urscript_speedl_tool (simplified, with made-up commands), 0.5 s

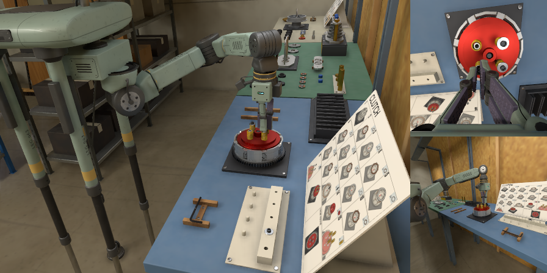R 142 469 889, 0 100 0, 39 0 92, 5. Base. Camera 605, -4 49 87, 100 8 0

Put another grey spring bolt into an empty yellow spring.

speedl(in_tool([0.000, 0.001, -0.002, 0.00, -0.01, -0.38]), a=5)
rq_move(223)
set_base([0.000, 0.000, 0.000])
